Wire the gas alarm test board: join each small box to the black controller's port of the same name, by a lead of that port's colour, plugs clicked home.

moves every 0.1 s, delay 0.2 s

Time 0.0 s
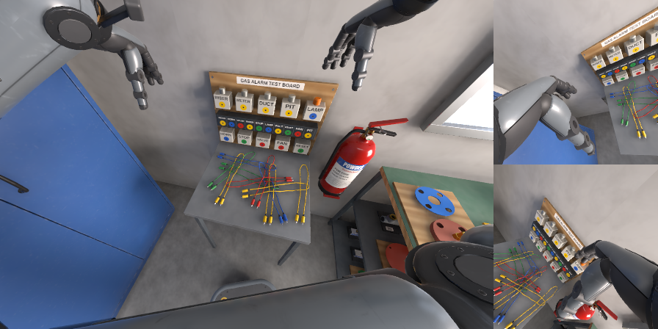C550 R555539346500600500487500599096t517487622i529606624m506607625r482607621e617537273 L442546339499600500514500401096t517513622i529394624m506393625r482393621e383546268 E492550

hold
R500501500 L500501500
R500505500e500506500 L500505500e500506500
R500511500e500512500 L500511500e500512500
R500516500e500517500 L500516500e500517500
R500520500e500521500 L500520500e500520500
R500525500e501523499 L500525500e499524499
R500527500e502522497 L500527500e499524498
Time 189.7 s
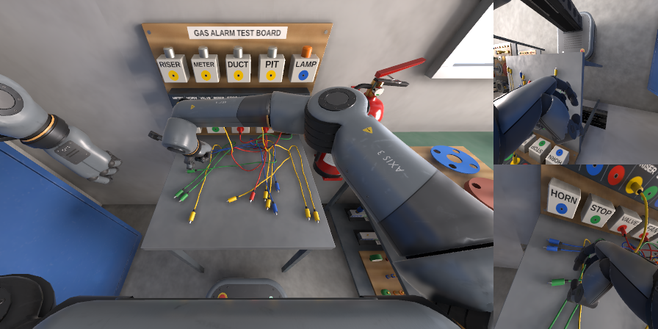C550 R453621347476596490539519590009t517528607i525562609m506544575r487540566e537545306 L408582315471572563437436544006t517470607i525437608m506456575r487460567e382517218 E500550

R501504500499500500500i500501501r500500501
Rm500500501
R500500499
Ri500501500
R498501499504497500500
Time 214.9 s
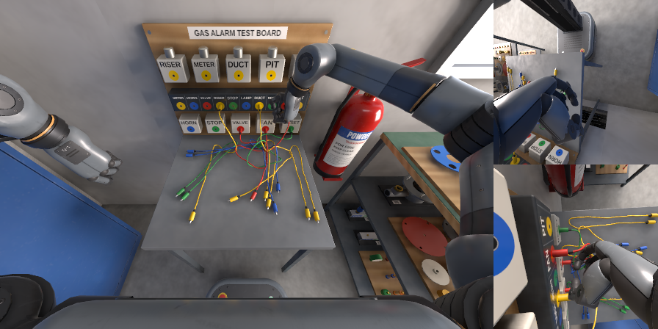C550 R525585380437553557539585464007t517530608i526565609m506544574r487540566e597541294 L408582315471572563437436544006t517470607i525437608m506456575r487460567e382517218 E500550

hold
R502498497i500499500
R505496495
R508494489i500498500
R510492481t500498500i500501500
R505493473499500499500t500497500i500502500
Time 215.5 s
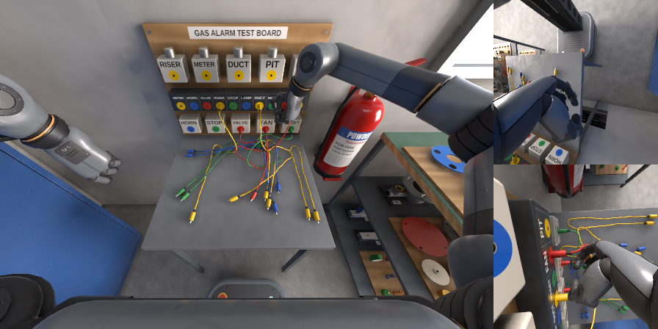C550 R526583378437553558539585464008t517530608i526564609m506544575r487540566e599541292 L408582315471572563437436544006t517470607i525437608m506456575r487460567e382517218 E500550

R497497468497501497500
R486507469495503491500
R477518473492505483500i500499500
R472527479493507478500i500499500
R470532484497509476500
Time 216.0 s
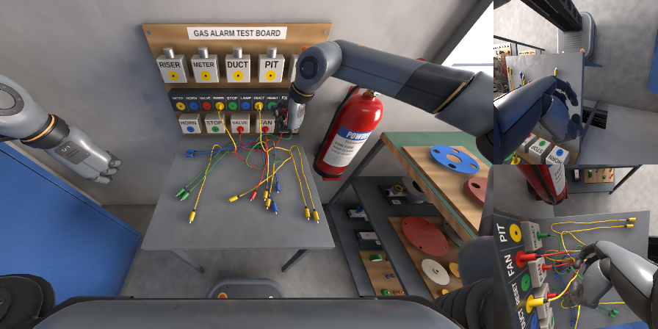C550 R523585363448564556548576457011t517527608i526566609m506544575r487540566e599537291 L408582315470572563437436544006t517470607i525437608m506456575r487460567e382517218 E500550

R472532489501510477500e448496528
R476530491505509479500e447497523
R479528493507508483500
R481527495508506487500
R484523497506504491500
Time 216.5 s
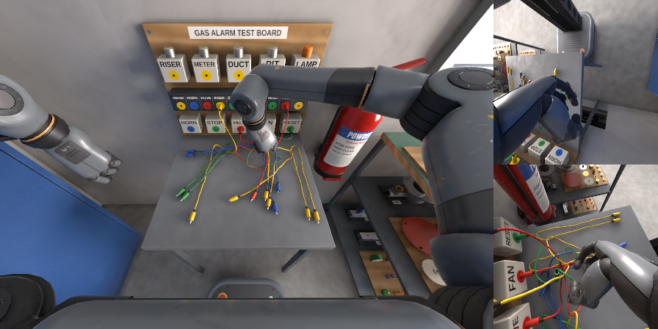C550 R510603356487576564566555448011t517527608i526565609m506544575r487540566e573535305 L408582315470572563437436544006t517470607i525437608m506456575r487460567e382517218 E500550

R487519498504502495500
R492512499502501499500
hold
R500501500500500500500
hold
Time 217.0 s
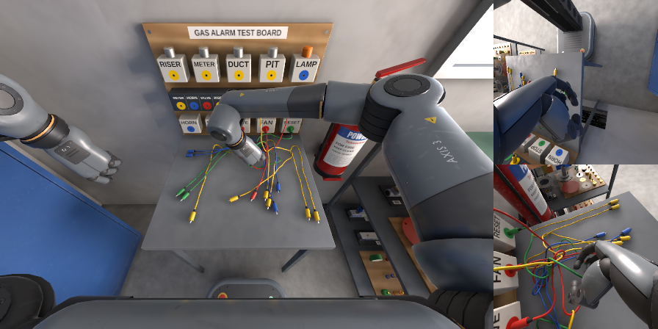C550 R504611356497572569568552449011t517527608i526565609m506544575r487540566e562539307 L408582315471572563437436544006t517470607i525437608m506456575r487460567e382517218 E500550

hold
R501501500
R502502500t500501500i500499500
R501502500t500505500i499495500
hold
Ri499495500
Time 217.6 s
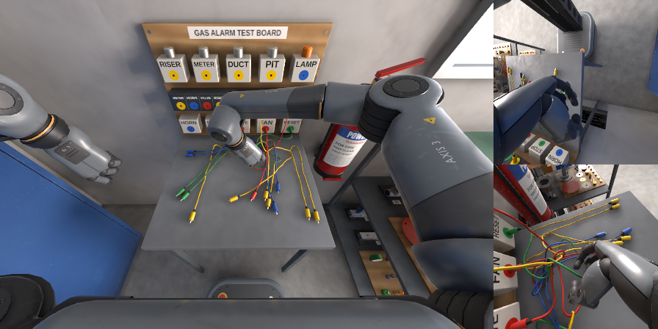C550 R505612356497572569569552449010t517527608i526565609m506544575r487540566e562539307 L408582315471572563437436544006t517470607i525437608m506456575r487460567e382517218 E500550

R500500500i499495500
Rt500501500i499495500
Rt500502500i499495500
Rt500503500i499495500
Rt500504500i499495500
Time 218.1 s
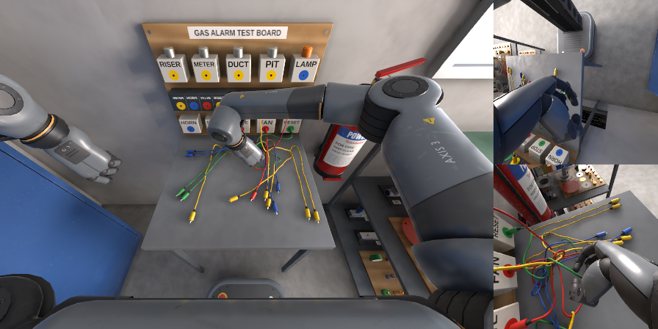C550 R505612356497572569569552449001t517532608i525557609m506544575r487540566e562540307 L408582315471572563437436544006t517470607i525437608m506456575r487460567e382517218 E500550

Rt500505500
Rt500505500
Rt500505500i499496499
Rt500505499
Rt501505499i500496498
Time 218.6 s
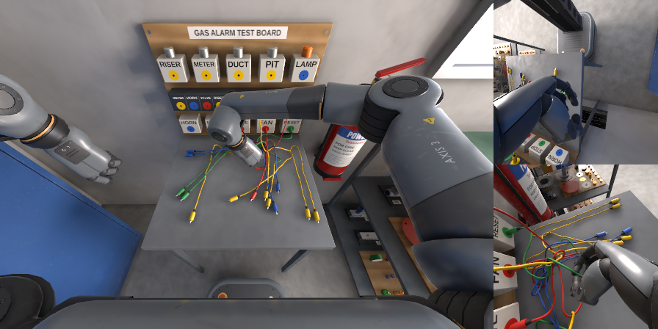C550 R505612356497572569569552449000t517538608i524551609m506544575r487540566e562540307 L408582315471572563437436544006t517470607i525437608m506456575r487460567e382517218 E500550

Rt501506499
hold
Rt501506499
Rt501502498i500498498
Rt502507496i500493496m500500499r500500499
Rt503512492i499488491m500500497r500500497
Rt504517490i499485489
Rt504516490m500500497r500500497
Rt504515491m500500497r500500497
Rm500500497r500500497
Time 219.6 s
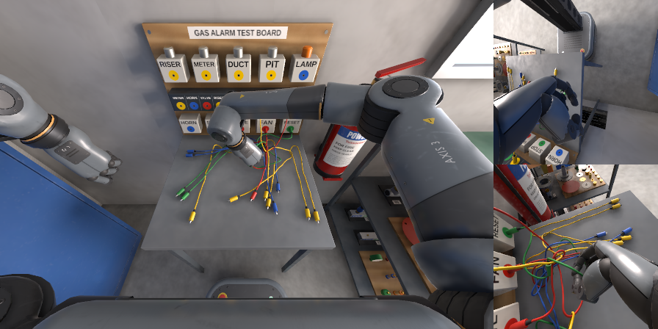C550 R505612356497572569569552449000t515543607i524549608m506544572r487540564e562540307 L408582315471572563437436544006t517470607i525437608m506456575r487460567e382517218 E500550

Rt505514492m500500497r500500497
Rm500500497r500500497
Rm500500497
Rm500500497r500501498
Rm500500497r500501498
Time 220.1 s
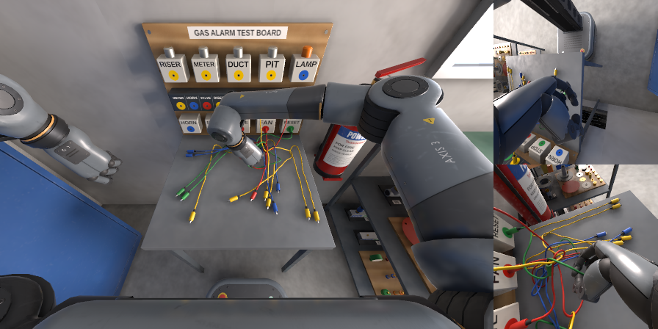C550 R505612356497572569569552449000t514544606i524548608m506544567r487540559e562540307 L408582315471572563437436544006t517470607i525437608m506456575r487460567e382517218 E500550

Rm500501498
Rm500501498r500501499
Rr500502499
hold
hold
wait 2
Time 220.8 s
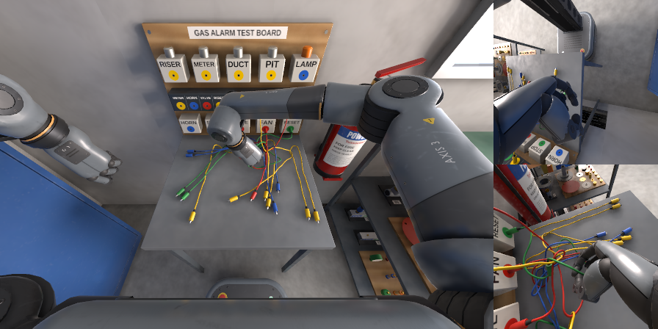C550 R505612356497572569569552449000t515544606i524548608m506545563r486543556e562540307 L408582315471572563437436544006t517470607i525437608m506456575r487460567e382517218 E500550

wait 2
Rt505511494i499489492m500500501r500500501
Rt504502497i500499496m500499505r500498504
Rt503491500i501510500m500499509r500500506
Rt502488501i501513501m500501508r500498508
Rm500500506r500498507
Rm500500504r500499504
Rr500500502
Rr500500501
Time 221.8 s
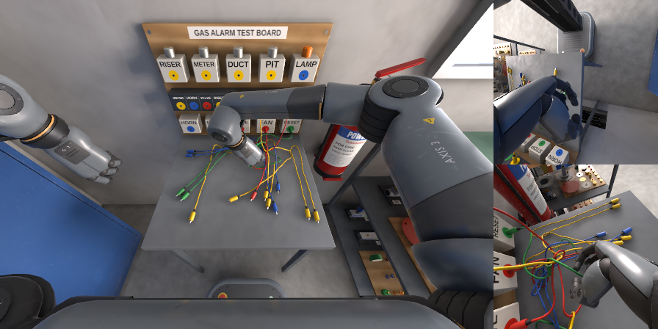C550 R505612356497572569569552449004t517532607i525562609m506544574r487540566e562540307 L408582315471572563437436544006t517470607i525437608m506456575r487460567e382517218 E500550

R500498498
R500493495
R500492495
R500496497
hold
hold
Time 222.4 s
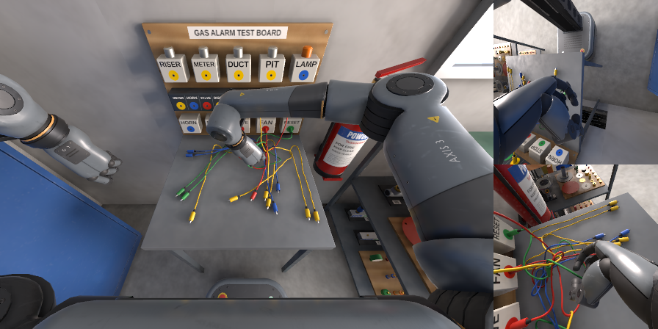C550 R505610354497572569569552449005t517531608i525562609m506544575r487540567e563538307 L408582315471572563437436544006t517470607i525437608m506456575r487460567e382517218 E500550

Rt501505500i500495500
hold
Ri499495500
Rt500503500i499495500
Rt500502500i500495500
Rt500503500i500495500
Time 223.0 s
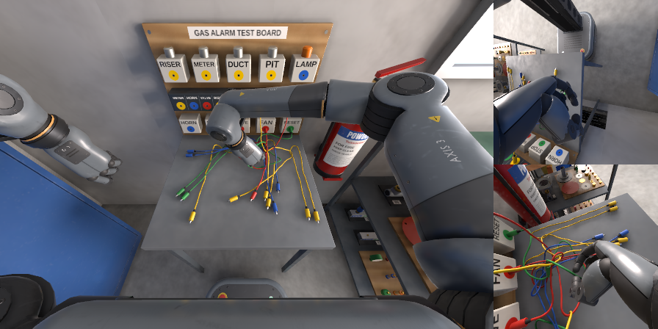C550 R504610354497572569569552449000t517536608i525557609m506544575r487540567e563538307 L408582315471572563437436544006t517470607i525437608m506456575r487460567e382517218 E500550

Rt500504500i500495499
Ri500494499
Rt500505499i500494498
Rt500504498i500495497
Rt501510494i499490493m500500497r500500497
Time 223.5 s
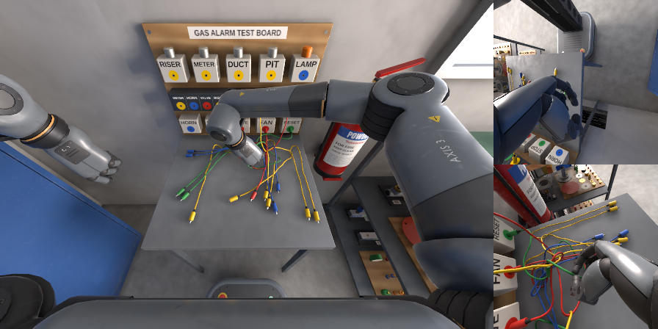C550 R504610354497572569569552449000t518537609i524552610m506544575r487540567e563538307 L408582315471572563437436544006t517470607i525437608m506456575r487460567e382517218 E500550

Rt502516491i499485489
Rt503517490i499484488m500500497r500500497
Ri499486489m500500497r500500497
Rm500500497r500500497
Rt503514493m500500497r500500497
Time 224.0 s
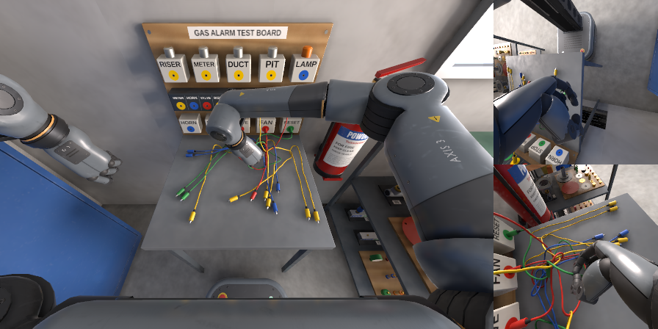C550 R504610354497572569569552449000t517541606i524548608m506544572r487540564e563538307 L408582315471572563437436544006t517470607i525437608m506456575r487460567e382517218 E500550

Rm500500497r500500497
R502497500i499487490m500500497
R506493501m500500497r500501497
R510489502m500500497
R512487502m500500497
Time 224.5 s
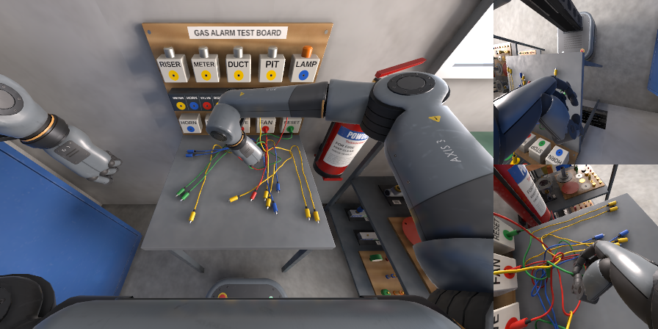C550 R505609354497572569569552449000t516541606i524548608m506544567r487540559e564537307 L408582315471572563437436544006t517470607i525437608m506456575r487460567e382517218 E500550

R513485502m500501498r500501499
R514484503
R514483503r500501499
R513482503r500501499
R513481503
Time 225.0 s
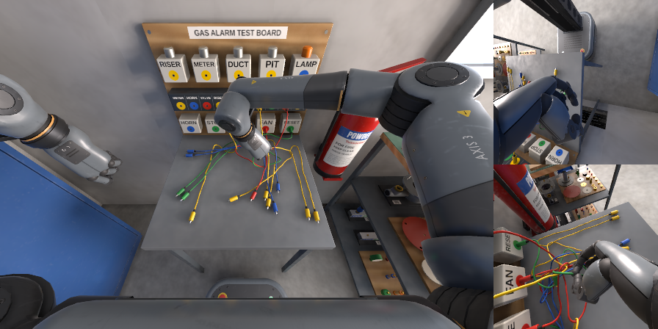C550 R512601356496572569569552449000t516542606i524548608m506545564r487542557e571533305 L408582315471572563437436544006t517470607i525437608m506456575r487460567e382517218 E500550

R512481504
R510482504
R509483504
R509484504
R508486504
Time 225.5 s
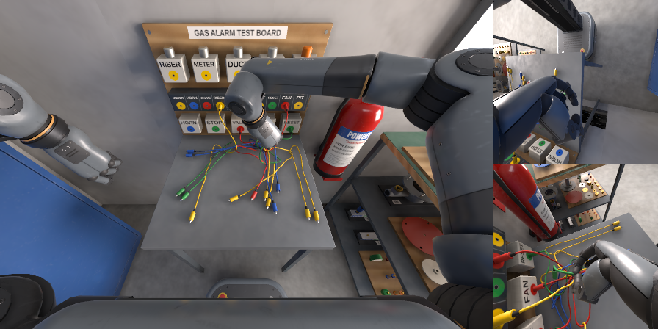C550 R518591357496572569569552449000t516542606i524548608m506545564r486543556e576528302 L408582315471572563437436544006t517470607i525437608m506456575r487460567e382517218 E500550

R505490503
R502495501
hold
hold
hold
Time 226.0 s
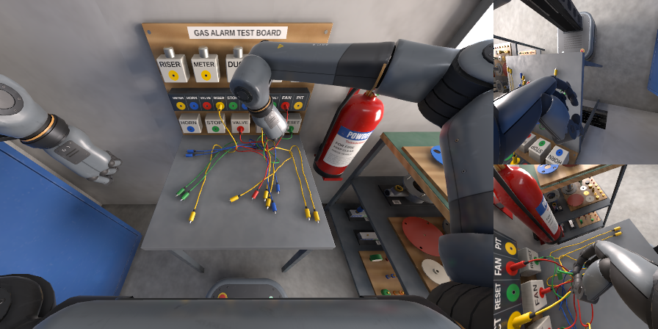C550 R521586359497572569569552449000t516542606i524548608m506545564r486543556e578526301 L408582315471572563437436544006t517470607i525437608m506456575r487460567e382517218 E500550

hold
R500500495
R500501491
R500500489
R499500489
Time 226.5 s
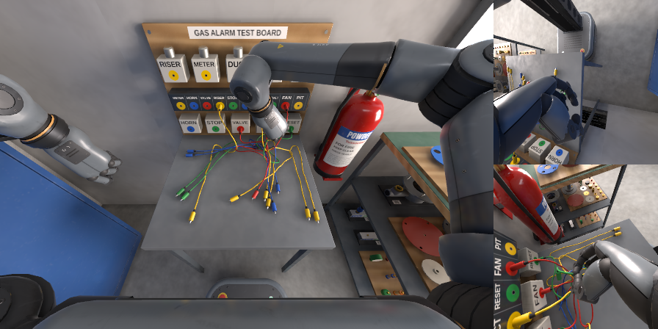C550 R521586357497572569569552449000t516542606i524548608m506545564r486543556e579526301 L408582315471572563437436544006t517470607i525437608m506456575r487460567e382517218 E500550

R499501488
R499501487500498499500
R499500486500492497500
R500500486499487495500
R500501486499485495500
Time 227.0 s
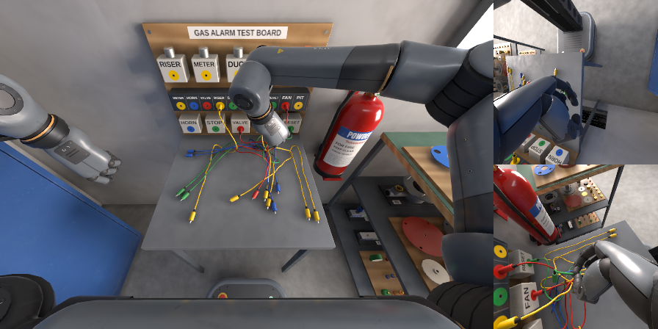C550 R521586351495572569571551451000t516542606i524548608m506545564r486543556e581525299 L408582315471572563437436544006t517470607i525437608m506456575r487460567e382517218 E500550

R500501485499484495500
R500501485499484495500
R500501484499485494500
R499501485500485494500
R497502487500484495500
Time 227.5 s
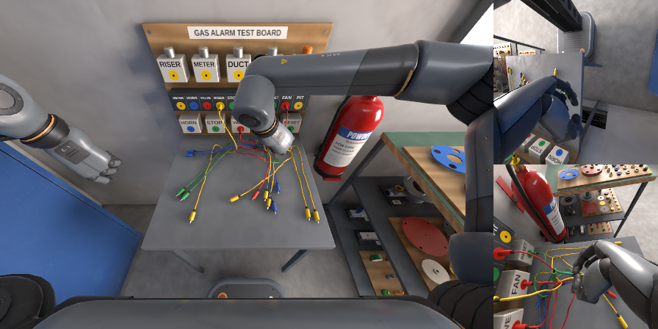C550 R520587343483574565586543474000t516542606i524548608m506545564r486543556e585523297 L408582315471572563437436544006t517470607i525437608m506456575r487460567e382517218 E500550

R494504490499485495500
R491505493499485494500
R488506496499484494500
R486507498499484495500
R485508498500485495500
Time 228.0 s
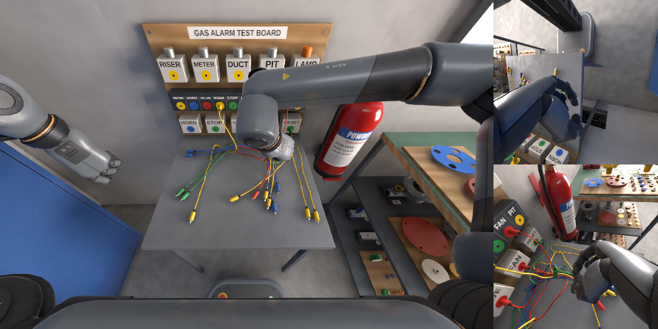C550 R516589337473577558594533501000t516542606i524548608m506545564r486543556e585522296 L408582315471572563437436544006t517470607i525437608m506456575r487460567e382517218 E500550

R485508499500485495500
R485508500499484495500e491497503
R485508499499484495500
R485507499500485495500
R484508499500485495500
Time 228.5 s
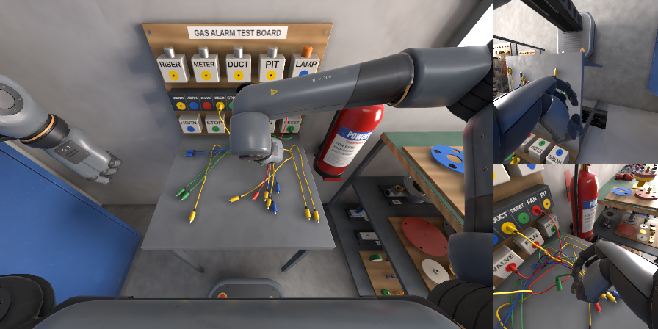C550 R508594336465581547593524529000t516542606i524548608m506545564r486543556e580522298 L408582315471572563437436544006t517470607i525437608m506456575r487460567e382517218 E500550

R484508500500484495500
R484509499499484495500
R486509500499485495500
R487509500500485495500
R488510501500484495500
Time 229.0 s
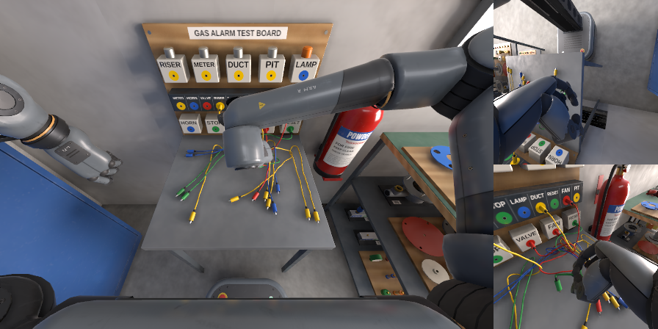C550 R499599335461585535582515555000t516542606i524548608m506545564r486543556e576523300 L408582315471572563437436544006t517470607i525437608m506456575r487460567e382517218 E500550

R491512502499485495500
R494513503499485495500
R496515503500484495500
R498516504500484495500
R499516504500484495500
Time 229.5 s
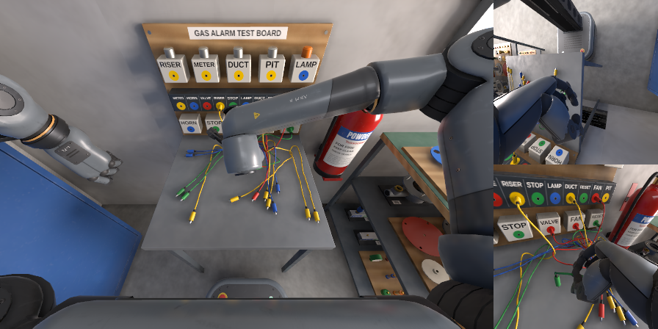C550 R493606336461589523563508577000t516542606i524548608m506545564r486543556e575525301 L408582315471572563437436544006t517470607i525437608m506456575r487460567e382517218 E500550

R500516504499485495500
R499515504499485495500
R500515505500484495500
R501514505500484495500
R503513504500485495500
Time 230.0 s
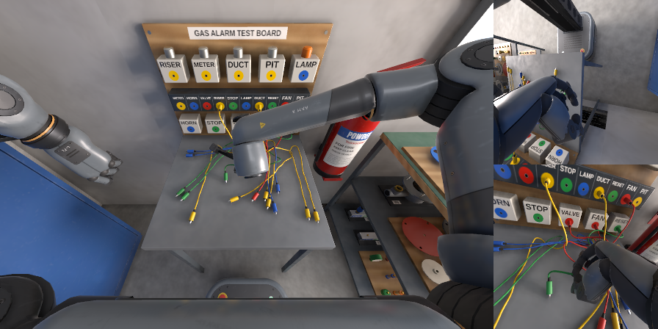C550 R493615338466593511538503592000t516542606i524548608m506545564r486543556e577527302 L408582315471572563437436544006t517470607i525437608m506456575r487460567e382517218 E500550

R504512504500486495500
R506512504499489496500
R506512504499492498500
R506512504500496499500
R506511503
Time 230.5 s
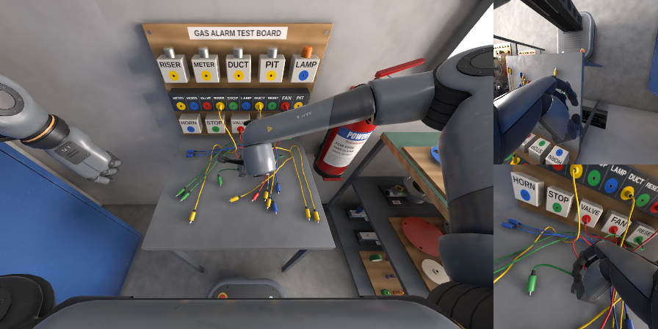C550 R495622340472596502514502599000t516542606i524548608m506545564r486543556e579529301 L408582315471572563437436544006t517470607i525437608m506456575r487460567e382517218 E500550

R505510503
R505509503
R505509503
R505508503
R503505501
